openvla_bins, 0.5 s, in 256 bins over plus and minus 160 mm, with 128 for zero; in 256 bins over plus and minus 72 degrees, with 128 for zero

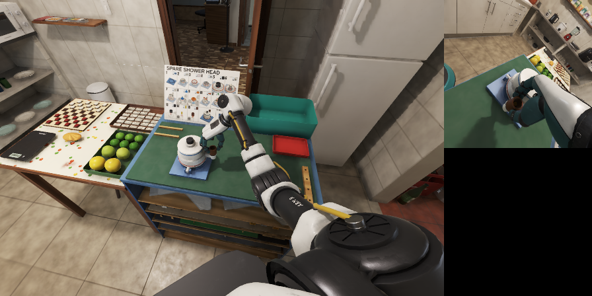R -39 2 781, -1 68 73, -99 10 -10, 28, tips 15 24 124, 24 66 126, 7 66 126, -10 41 66, -22 39 59. Base. Camera 701, 0 -68 -74

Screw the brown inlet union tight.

127 129 127 128 132 132 26 129 139 126 128 126 127 127 123 127 128 128 125 129 129 124 128 128 128
